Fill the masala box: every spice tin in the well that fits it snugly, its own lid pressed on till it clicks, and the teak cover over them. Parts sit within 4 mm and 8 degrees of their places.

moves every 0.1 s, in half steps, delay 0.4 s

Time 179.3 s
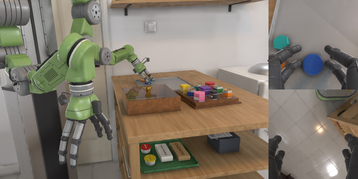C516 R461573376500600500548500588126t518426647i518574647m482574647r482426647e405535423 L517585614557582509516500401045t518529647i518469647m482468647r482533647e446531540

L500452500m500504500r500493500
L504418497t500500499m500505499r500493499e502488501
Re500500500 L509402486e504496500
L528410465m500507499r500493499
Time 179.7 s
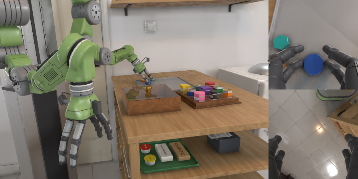C516 R461573376500600500548500588126t518426647i518574647m482574647r482426647e405535423 L517585614557582509516500401037t518527647i518473647m482470647r482531647e446531540

L550430444r500493498
L568458429m500508498r500492498
L574482421
L576496417m500509498r500491498
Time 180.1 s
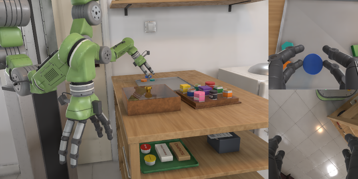C516 R461573376500600500548500588126t518426647i518574647m482574647r482426647e405535423 L518570613557582509516500401037t518526646i518474647m482470647r482530647e446529540

L574500416m500509498
L572498413m500510498
L568498411r500490498
L561498407m500511498r500490498
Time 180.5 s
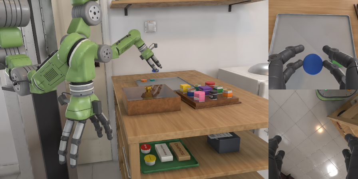C516 R461573376500600500548500588126t518426647i518574647m482574647r482426647e405535423 L529561601557582509516500401037t518526646i518474647m482470647r482529647e448527535

L554498402r500489497
L545498398m500512498
L538498394m500512498r500488497
L528498391m500513497r500488497
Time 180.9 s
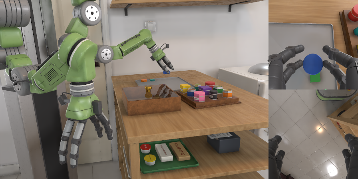C516 R461573376500600500548501588126t518426647i518574647m482574647r482426647e405535423 L545561583556582509516500401037t518526646i518474647m482470647r482529647e450527532

L523500389
L520504390m500514497r500487497
L521510392m500514496r500487496
L526518397r500486496
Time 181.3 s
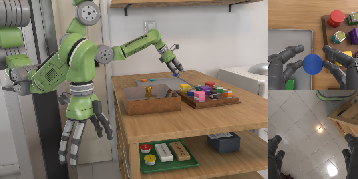C516 R461573376500600500548500588126t518426647i518574647m482574647r482426647e405535423 L558561559556582510516500401037t518526646i518474647m482471647r482529647e452527528

L529524405m500515496
L523526429
L517522455m500515496r500485496
L508512479
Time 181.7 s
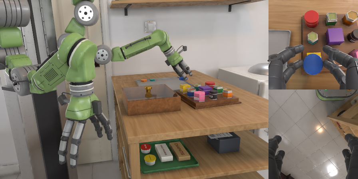C516 R461573376500600500548500588126t518426647i518574647m482574647r482426647e405535423 L563562535557582510516500401037t518526646i518474647m482471647r482529647e452527524

Lm500516496r500484496
L497498501
Lr500483496
Lm500517496
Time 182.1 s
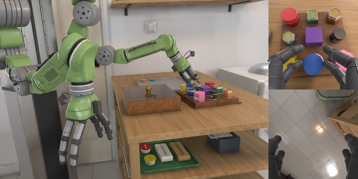C516 R461573376500600500548500588126t518426647i518574647m482574647r482426647e405535423 L569567519557582510516500401037t518526646i518474647m482471647r482529647e457528521

Lm500517495r500482495e500488500
L499506502m500518495
L501514503
L501518503r500481495
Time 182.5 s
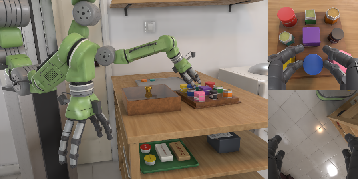C516 R461573376500600500548500588126t518426647i518574647m482574647r482426647e405535423 L569568518557582509516500401037t518526646i518474647m482471647r482529647e457528520

L501516503m500518495
L497510501500512500500m500519495r500480495
L498506499500524500500
L498506499500532500500
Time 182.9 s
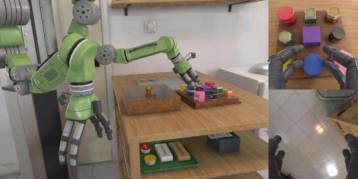C516 R461573376500600500548500588126t518426647i518574647m482574647r482426647e405535423 L569569518557582509516500401037t518526646i518474647m482471647r482529647e457527520

L497506501500534500500m500519495r500480495
L497506501500534500500m500520495
L496506500502534501500r500479494
L496506500502534501500r500478494
